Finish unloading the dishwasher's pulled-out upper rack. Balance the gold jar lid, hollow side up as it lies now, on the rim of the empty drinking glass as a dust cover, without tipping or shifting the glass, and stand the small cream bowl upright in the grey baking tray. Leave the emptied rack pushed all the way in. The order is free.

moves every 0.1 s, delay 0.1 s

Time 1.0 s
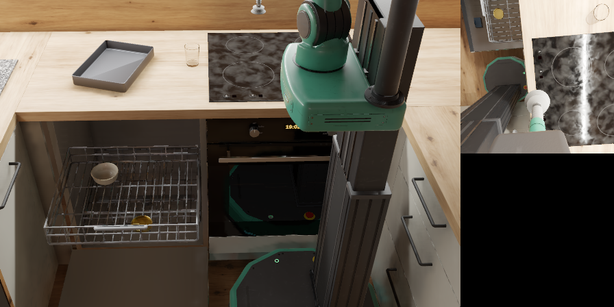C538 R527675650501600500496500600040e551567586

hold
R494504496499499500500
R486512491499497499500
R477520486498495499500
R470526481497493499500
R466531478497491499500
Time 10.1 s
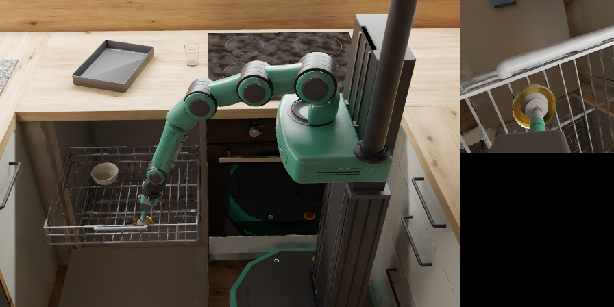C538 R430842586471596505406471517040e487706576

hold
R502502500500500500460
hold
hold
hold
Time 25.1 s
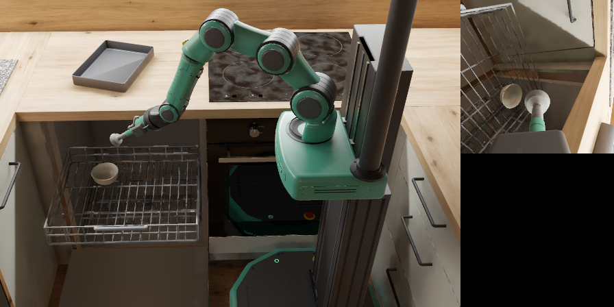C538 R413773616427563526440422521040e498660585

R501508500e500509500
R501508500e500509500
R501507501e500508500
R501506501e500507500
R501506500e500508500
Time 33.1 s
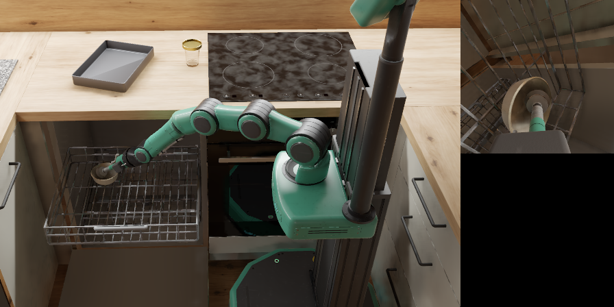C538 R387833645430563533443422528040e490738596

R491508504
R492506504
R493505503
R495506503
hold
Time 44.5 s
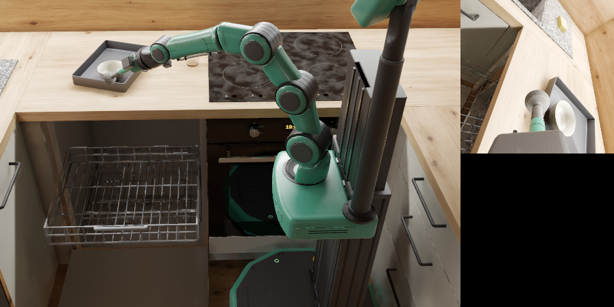C538 R409730640428559537479431569040e526666580

R506513448486502506500
R506514448486502506500
R505516448486502505500
R505517449486502505500
R504518455489502503500
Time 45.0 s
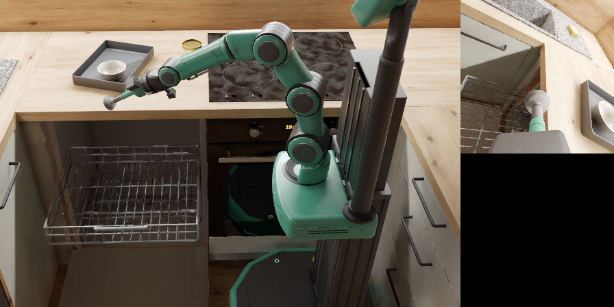C538 R412737613422557526490448585040e532662572

R504517463492502501500
R503517465493503500500
R504519467494504499500
R505522469495504497500
R505525470497505497500
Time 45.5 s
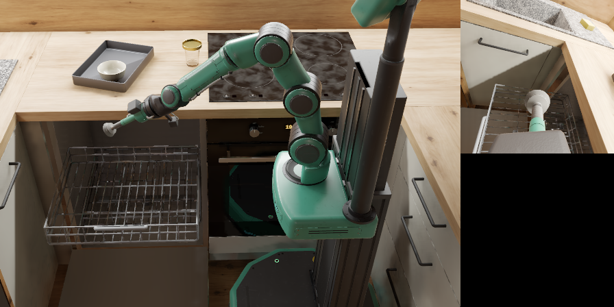C538 R415748591422559521496463593040e530660567

R506531469498507496500
R508536469500508494500
R509541470503510493500
R510544472505511492500
R510545475508512492500
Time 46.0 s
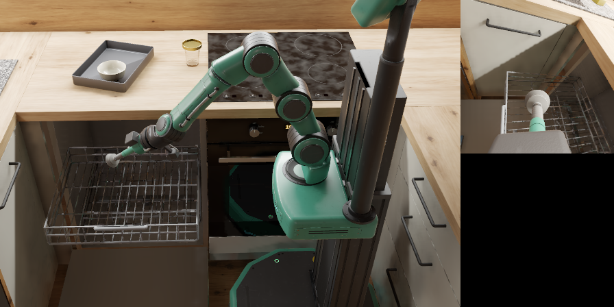C538 R417765576431565530505462593040e522664560

R510545478510512492500
R509544482511512493500
R509543485512512494500
R509541487513511494500
R508539488514511495500
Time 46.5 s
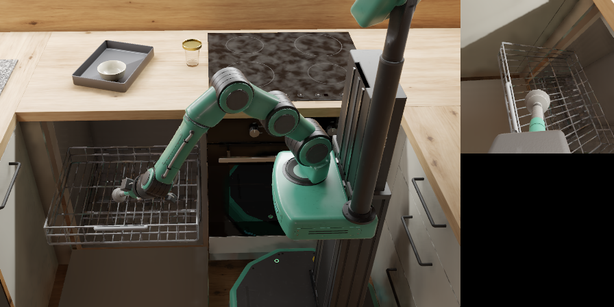C538 R422788564449566556518445581040e504682543

R508538490515510496500
R508537492515509496500
R508536493515509496500
R507535493515509497500
R506534493515508497500
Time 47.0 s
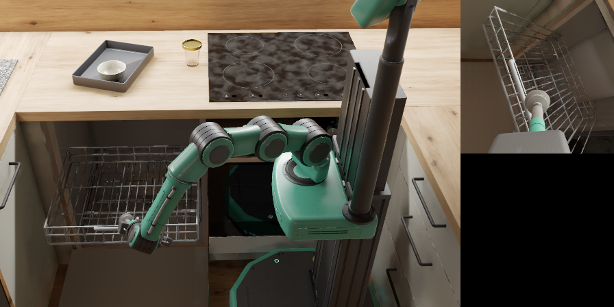C538 R426809559468550580526423559040e493712527

R506531494514507498500
R506526496512505498500
R504518498508503499500
R502509499504501500500
hold
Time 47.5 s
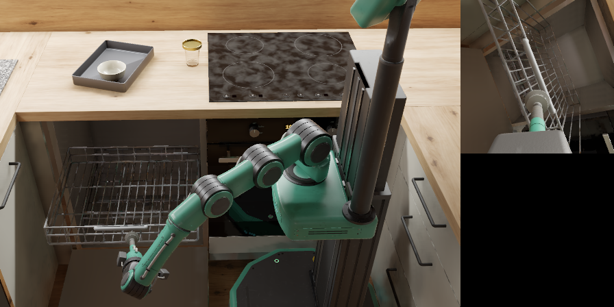C538 R428824555481531593528411536040e494752523

hold
R501499501
hold
hold
hold
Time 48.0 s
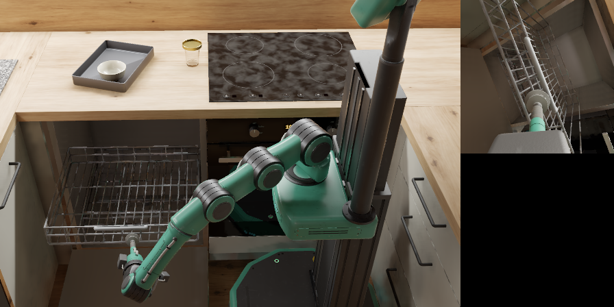C538 R428824555480531593528411535040e494751523

hold
R501498501
R503498500
R504497500
R503498500
hold
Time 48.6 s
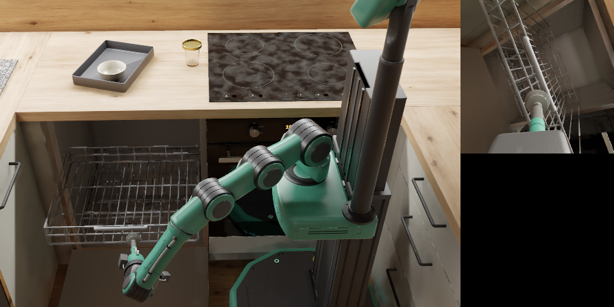C538 R429824555480531593528411535040e494750523

hold
hold
R500499512
R500499523
R500499526
R500499524
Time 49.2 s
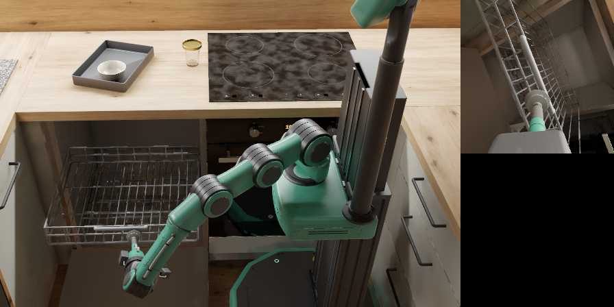C538 R429824560480531593528411535040e493747524

R500499523
R500500525
R500500533500501500500
R500499542500501500500
R499500551
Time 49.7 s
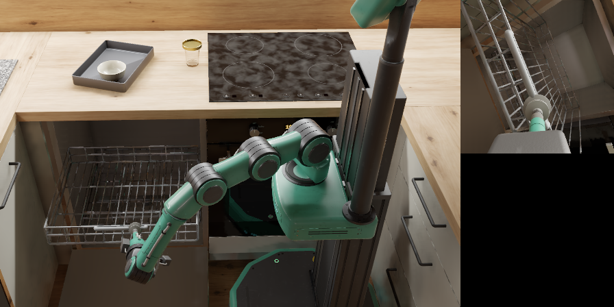C538 R428823573480531593529411535040e488740532

R499500556
R499500556
R499500556
R499500554
R499500554
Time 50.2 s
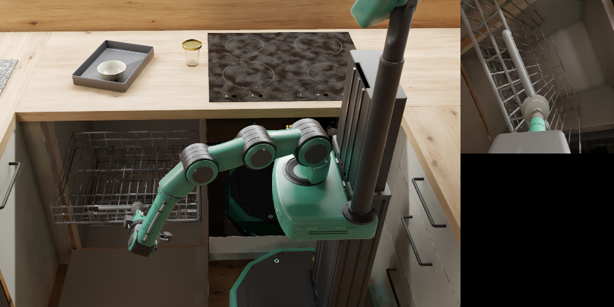C538 R428823596480531593529411536040e484735544

R498500554
R498500555
R498500555
R498500555
R498500554
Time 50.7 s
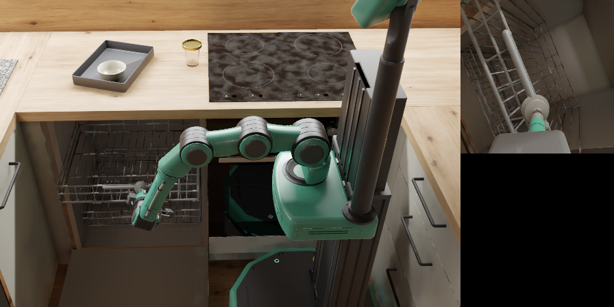C538 R427823622480531593528411536040e482734560

R498500555
R498500555
R498500554
R498499550501500500500
R498499545
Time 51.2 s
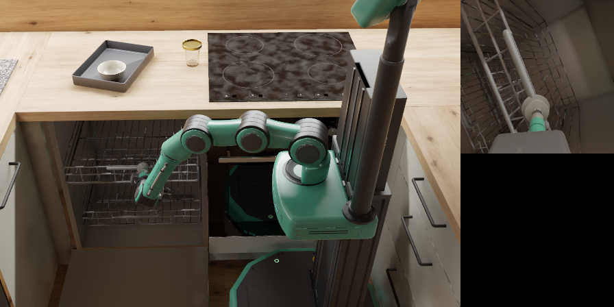C538 R426824648480531593528411536040e483736577

R498499536
R498499528
R499499522
R499499520
R499499519
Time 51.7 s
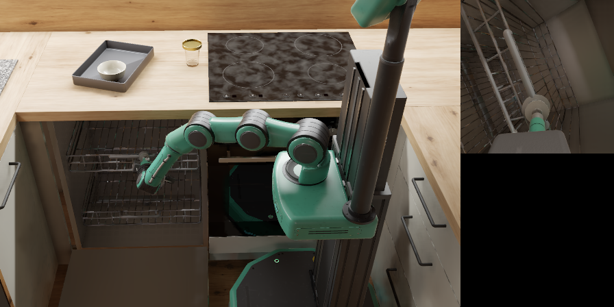C538 R426824663480531593528411535040e485739585

R499499519
R499499519
R499499518
R499499513
hold
